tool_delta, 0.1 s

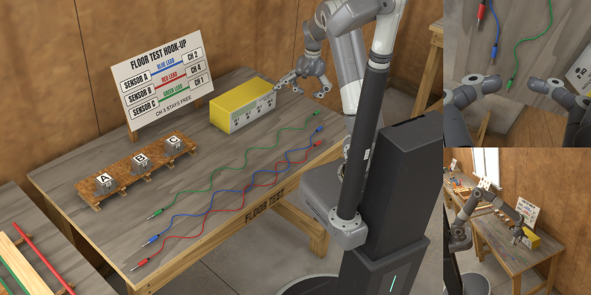R 337 1121 1697, 0 100 -1, -90 1 44, 34, tips 0 -33 157, 30 125 157, 0 25 160, -30 125 157. Base. Camera 1278, 0 63 77, 100 0 0

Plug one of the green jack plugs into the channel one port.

R471494519500499511495t500504500i500500500m500499499r500500500 B500500500
